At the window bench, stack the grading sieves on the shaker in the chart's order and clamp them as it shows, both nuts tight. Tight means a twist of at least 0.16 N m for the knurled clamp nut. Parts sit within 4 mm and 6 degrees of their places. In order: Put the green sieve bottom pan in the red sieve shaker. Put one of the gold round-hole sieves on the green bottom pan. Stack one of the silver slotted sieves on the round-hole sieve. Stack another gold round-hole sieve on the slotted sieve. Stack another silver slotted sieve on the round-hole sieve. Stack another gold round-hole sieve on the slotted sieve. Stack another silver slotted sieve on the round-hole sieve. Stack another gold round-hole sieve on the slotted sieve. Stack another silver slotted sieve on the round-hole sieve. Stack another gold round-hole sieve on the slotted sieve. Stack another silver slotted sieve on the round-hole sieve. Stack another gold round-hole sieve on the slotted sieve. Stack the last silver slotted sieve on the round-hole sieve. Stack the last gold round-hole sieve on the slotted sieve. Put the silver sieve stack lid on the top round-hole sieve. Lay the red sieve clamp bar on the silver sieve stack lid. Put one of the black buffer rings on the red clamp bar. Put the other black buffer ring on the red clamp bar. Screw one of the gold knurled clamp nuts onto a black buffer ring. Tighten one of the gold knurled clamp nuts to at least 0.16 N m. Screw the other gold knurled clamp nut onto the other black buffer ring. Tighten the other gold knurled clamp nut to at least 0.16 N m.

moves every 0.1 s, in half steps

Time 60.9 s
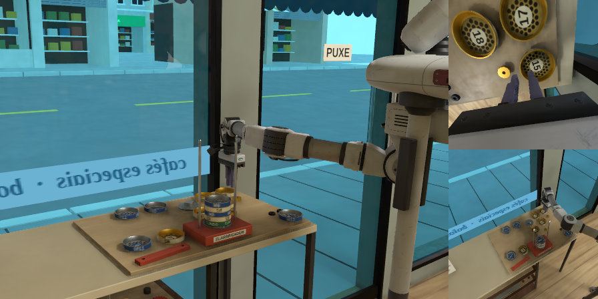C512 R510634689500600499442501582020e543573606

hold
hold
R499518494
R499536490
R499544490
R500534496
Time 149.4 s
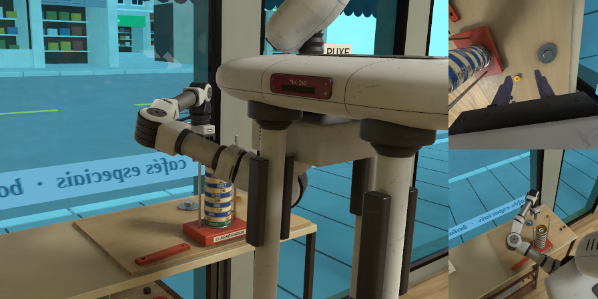C512 R481600638500600499442501581046e456554552

R469590565
R469588565
R469588563
R471590561
R474590554
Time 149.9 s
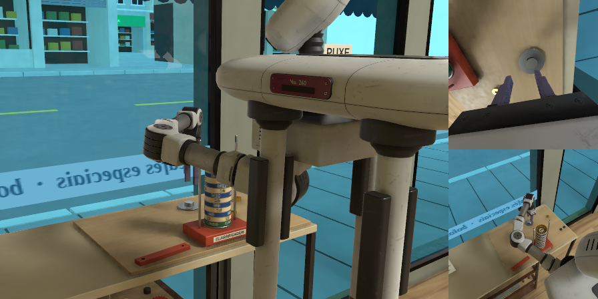C512 R474623654500600499442501581046e459566565

R481578540
R488562525
R493536513
R498516504
R500504500
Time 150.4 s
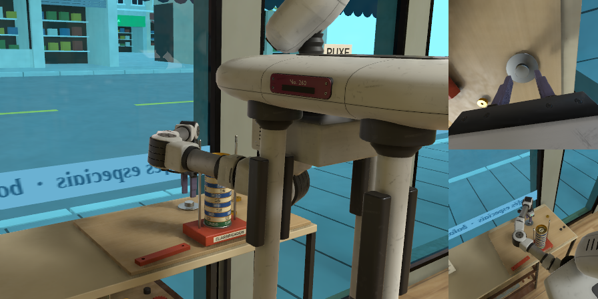C512 R471633659500600499442501582046e461573570

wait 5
R502500500
hold
hold
hold
R500518498
R502534498
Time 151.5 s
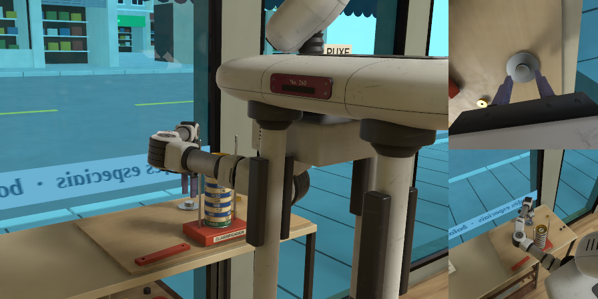C512 R472634659500600499442501582046e461573569

R502540498
R500532498
R500520498
hold
hold
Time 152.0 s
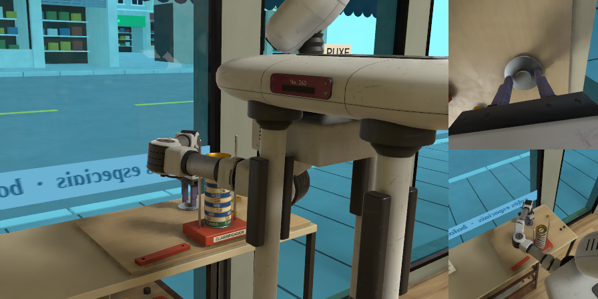C512 R472641658500600499442501582046e461577569

R500498500500500500460
R500498500500500500460
R500500500500500500460
hold
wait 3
R500500500500500500464
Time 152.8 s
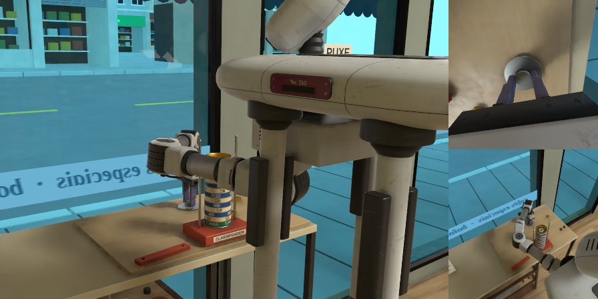C512 R472641658500600499442501582033e461577569

R500498500
R500488500
R500474500
R500454500
R500444500
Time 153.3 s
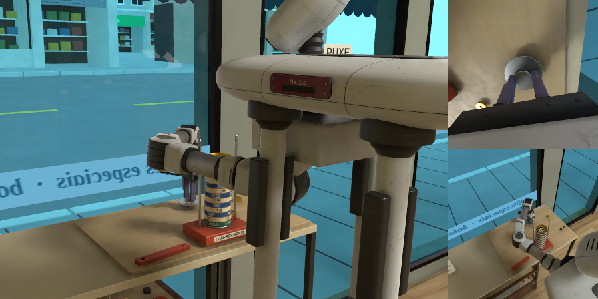C512 R472635658500600499442501582033e461574569

R500458500
R500482500
hold
hold
R506474481
